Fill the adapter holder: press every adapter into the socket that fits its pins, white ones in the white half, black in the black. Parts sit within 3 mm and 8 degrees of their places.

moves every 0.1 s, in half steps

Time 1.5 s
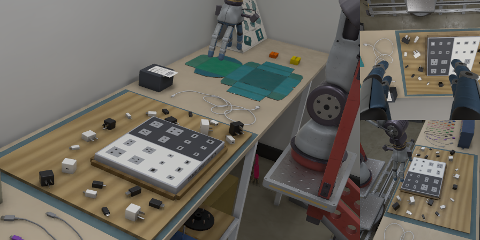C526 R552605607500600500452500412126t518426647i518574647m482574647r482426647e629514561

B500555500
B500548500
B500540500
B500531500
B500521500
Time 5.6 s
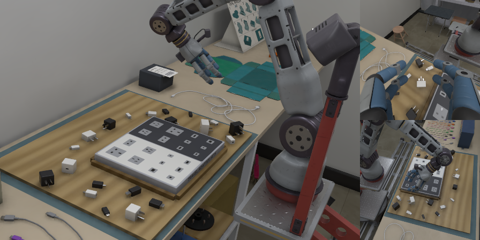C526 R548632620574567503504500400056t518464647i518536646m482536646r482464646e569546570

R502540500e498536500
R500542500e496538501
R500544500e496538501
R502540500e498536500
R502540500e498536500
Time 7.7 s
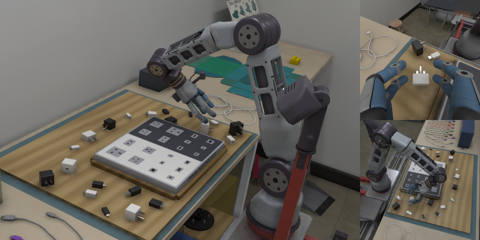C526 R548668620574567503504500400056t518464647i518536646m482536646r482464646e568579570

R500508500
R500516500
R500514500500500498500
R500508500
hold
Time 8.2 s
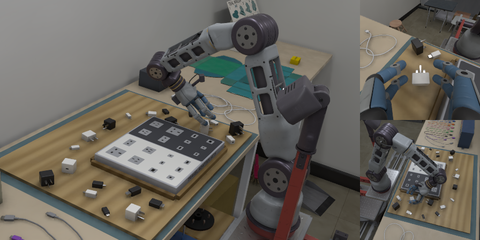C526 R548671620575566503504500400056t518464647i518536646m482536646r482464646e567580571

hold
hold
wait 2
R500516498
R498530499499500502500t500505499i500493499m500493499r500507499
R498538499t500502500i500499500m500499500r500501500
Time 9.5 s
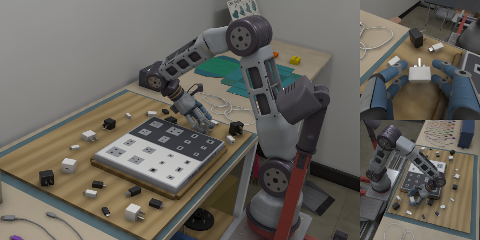C526 R548680619574567503504499400050t518467647i518533647m482533647r482467647e564582573

Rt500503500i500498500m500498500r500502500
Rt500506500i500495500m500495500r500505500
Ri500495500m500495500r500505500
Rt500502499i500498499m500498499r500502499
Rt500506498i500492498m500492498r500509498
Rt500507498i500490498m500490498r500510498
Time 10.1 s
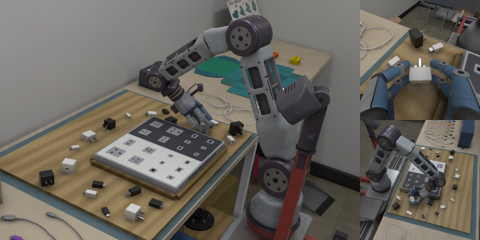C526 R548680619574567503504499400037t518474646i518527646m482529646r482472646e564582573

Rt500509498i500488497m500487497r500513497
Ri500489497m500486497r500513497
Rt500505499i500493499m500489498r500510498
R500498500t500501500i500499500m500495499r500504499
R500488500
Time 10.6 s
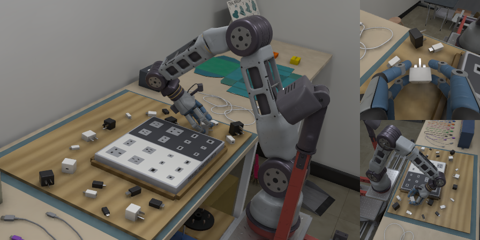C526 R548679619574567503504499400035t519475646i518526646m482528646r482472646e564582573

R497474497500500502500t500501500i500499500m500496499r500504499
R486454485500502510500t499500500i500500501m500497500r500503500
R471438472501506520500
R451440450500512535500m500498500r500502500
R434452432501518547500t501500500i500500499
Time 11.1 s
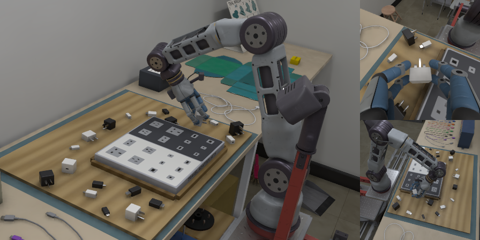C526 R539667611559581499498500400037t518474646i518527647m482529647r482472647e572577566

R425466422503520553500
R422480418503520555500t501499500i500501499m500498499r500501499
R419490415506520556500
R417494413508520558500t500501500i500499500m500497499r500503499
R416500411512520559500t500504499i500495499m500494499r500507499
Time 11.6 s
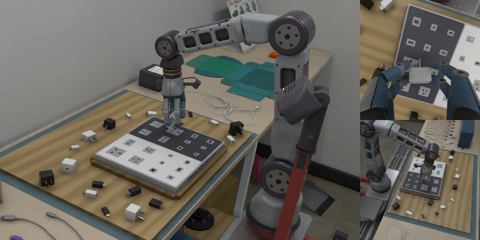C526 R517663589512599498480501402037t519474646i518527646m482529646r482471646e588571552

R416504411514522558500t500506498i500492498m500490498r500510498
R414506412514522556500m500491498r500509498
R415510414516520556500t500502500i500496500m500493499r500507499
R420512419517518551500i500498500m500495499r500505499
R426512425517516545500t499500500i500499500r500504499
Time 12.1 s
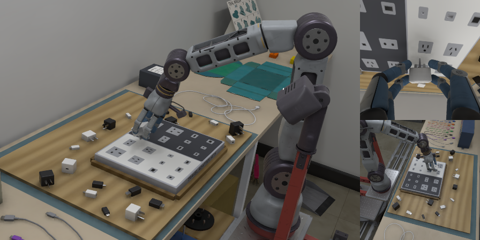C526 R493665567466593516462502408034t519476646i518525646m482528647r482472646e601570545

R434512434516514539500i500499500m500496499r500503499
R442514440513512536500t500499500i500501500m500497500r500503500
R451514450512510530500m500498500r500502500
R464512462509506520500r500503500
R478508477505504513500t500501500i500499500m500497499r500504499
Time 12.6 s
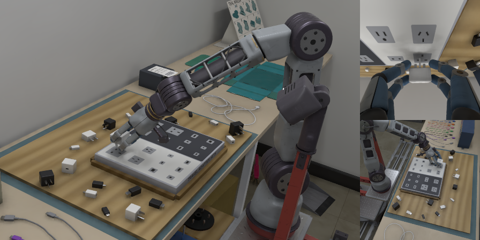C526 R480667554446578530453501412036t519475646i518526646m482529647r482471647e595570543

R489506488502502508500m500496499
R495504495
R498502499500500502500
Rm500497500r500503500
Rt500499500i500501500r500502500
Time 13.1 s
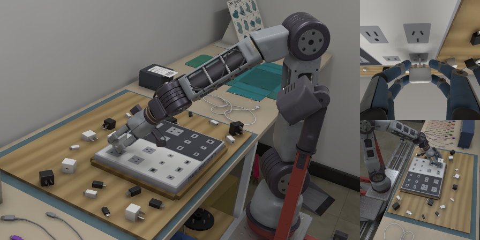C526 R478668553444576531452501412035t519475646i518526646m482529647r482471647e594570543

Rm500498500
hold
hold
R499500504t500501500i500498500m500496499r500504499
R496502507t500502500
R494502508
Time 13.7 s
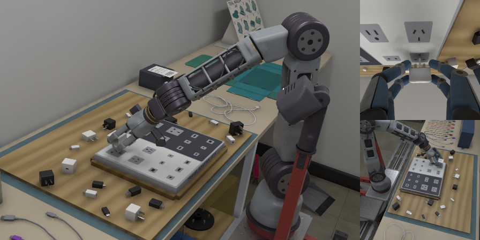C526 R478668554444576531452501412035t519475646i518526646m482528647r482472647e593571543

R495504505500498500500t500501500
R497510503i500500499m500497499r500503499
R499516502t500499500m500498499r500502499
R500518500i500501500r500502500
R502516500
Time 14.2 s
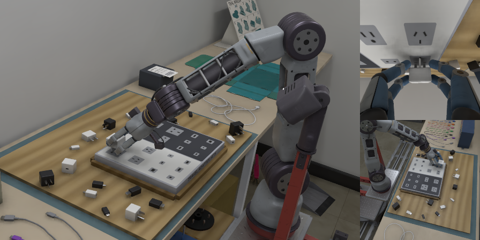C526 R477671555443576531453501412036t519474646i518526646m482529646r482471647e591571543

R502512500t500501499i500499500m500496499r500504499
R500506500498500499500t500502499i500497500m500495499r500505499
R500502500493500489500t500499501i500500501m500498501r500502500
R500498502491502482500t500498501r500502500
R502498501488502476500m500497500r500503500
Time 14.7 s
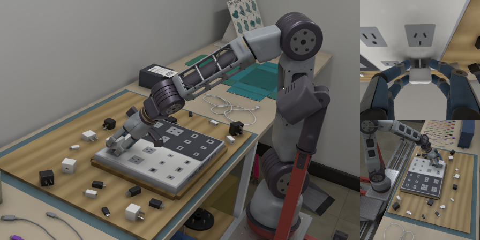C526 R478672555451582528452501412037t519474647i518526647m482529647r482471647e589571543

R502498500485500473500
R500498498484500469500m500496499
R500498500484500469500r500504500
R498496500482500469500m500495500
R498496500482500469500m500495499
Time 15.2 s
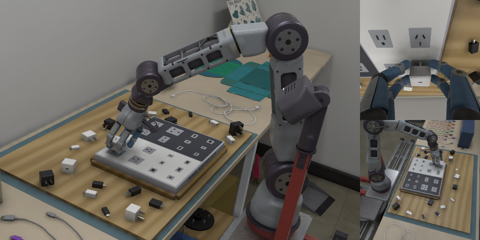C526 R478671555475596514452500412037t519473647i518527647m482529647r482472647e581572544

R496496501484500467500r500505499
R498496500484500469500m500494499
R498498500489500480500m500494499
R500500500
hold
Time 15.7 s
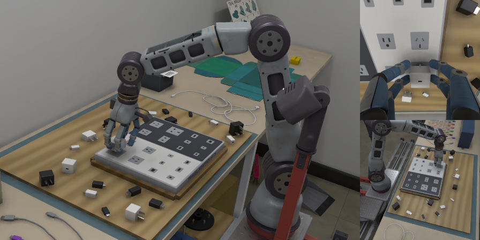C526 R478671554493600504452500412037t519473647i518527647m482528647r482472647e571575546

Rm500494498r500506498
Rm500493498
Rr500507498
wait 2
R502506500t500502499i500497499m500496499r500504499
R504514499t500506499i500491498m500491498r500509498
R502516500t500510497i500485495m500485496r500515496
R502518500t500512496i500482494m500480494r500520494
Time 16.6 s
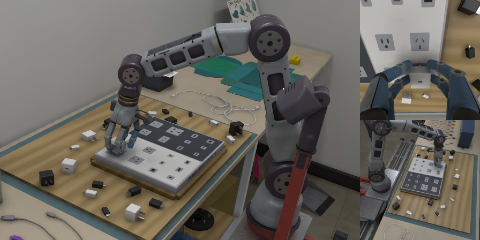C526 R479673554492600504452500412025t519479646i518519645m482528646r482472646e571575546

R502518500t500497501i500505501m500497500r500503500
R502518500i500511504m500496501r500504501
R500518500
R500518500m500494501r500505501
Rm500493500r500506500
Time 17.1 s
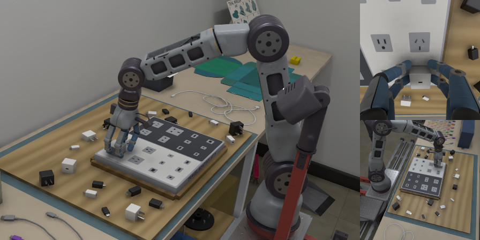C526 R479675554492600505452500412032t519476646i518524647m482528647r482472647e570575546

Rt500497500i500503500m500495500r500504500
R502506500t500494500i500506500m500499499r500501500
R502502500t500491500i500509500m500504499r500496500
Rt500492500i500508500m500505499r500494500
Rm500505500r500494500
